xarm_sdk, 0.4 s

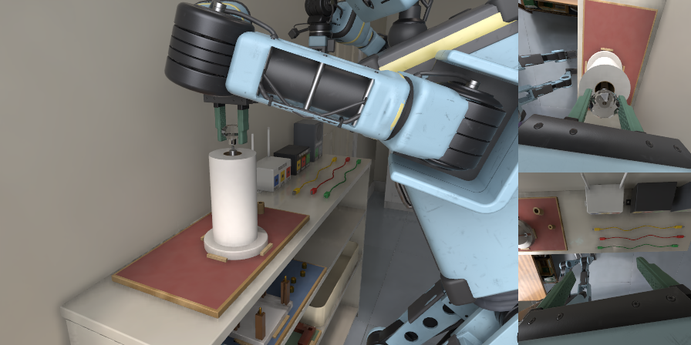R 324 -380 365, 0 0 -100, 0 -100 0, 110. L 448 51 272, 0 -1 -100, 95 -30 0, 45. Base. Camera 168 808 446, 27 -91 -30, -96 -28 -1
right.set_servo_cartesian([324.2, -380.0, 364.6, -179.8, -0.1, 0.1])
right.set_gripper_position(850)
left.set_servo_cartesian([448.4, 51.4, 271.5, 179.9, 0.3, 72.5])
left.set_gripper_position(350)
base.move(0.0, 0.0, 0.0)

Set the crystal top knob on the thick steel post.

right.set_servo_cartesian([324.1, -380.0, 364.7, -179.8, -0.1, 0.1])
left.set_servo_cartesian([448.5, 51.5, 262.9, 179.9, 0.3, 72.5])
left.set_gripper_position(275)
base.move(0.0, 0.2, 0.0)
